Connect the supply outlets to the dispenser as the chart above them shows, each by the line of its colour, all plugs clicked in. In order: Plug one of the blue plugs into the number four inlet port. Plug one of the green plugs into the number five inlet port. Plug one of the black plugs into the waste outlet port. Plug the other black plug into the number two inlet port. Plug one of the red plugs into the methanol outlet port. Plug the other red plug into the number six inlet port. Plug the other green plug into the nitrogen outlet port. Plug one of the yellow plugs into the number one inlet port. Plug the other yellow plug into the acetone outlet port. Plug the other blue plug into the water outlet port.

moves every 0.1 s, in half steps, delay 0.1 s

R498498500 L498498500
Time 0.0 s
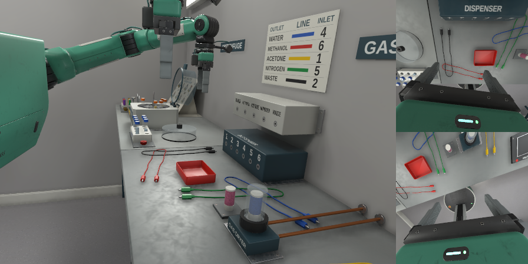C514 R486504384500600499514499401110e465463295 L506519492500600500515500401110e427478539

B502505505
B506518519
B510532534
B513542543
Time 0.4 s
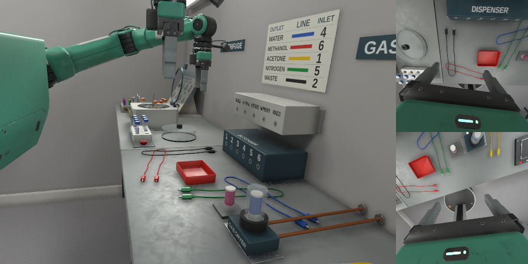C514 R488504392500600500518500402110e468463302 L504518501500600501519501402110e424478544

B513544545
R496498501 L496498501 B511537538
B507523524
hold
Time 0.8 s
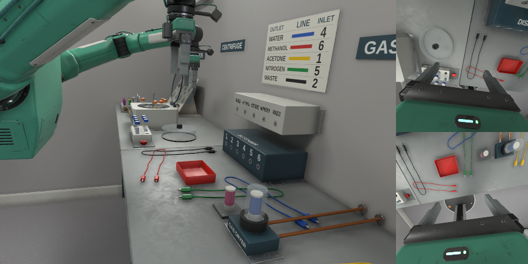C514 R489504431500600498530498405110e482463335 L492520540500600499531499405110e407478569

hold
hold
hold
hold
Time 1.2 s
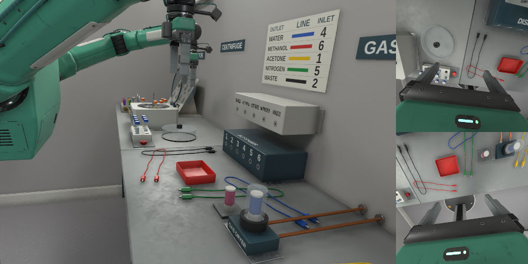C514 R490504428500600500531500405110e483463337 L491518537500600501531501405110e406478571

hold
hold
hold
hold
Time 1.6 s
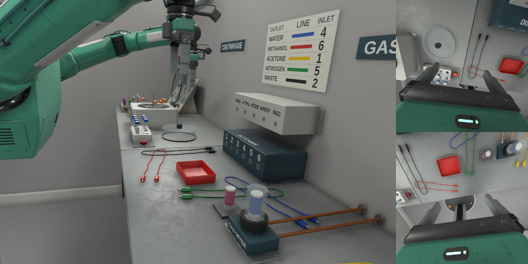C514 R489504430500600499531499405110e483463338 L491519539500600500532500405110e405478572

hold
R525518491502510496460
R555538482501522492460
R577554472502530490460
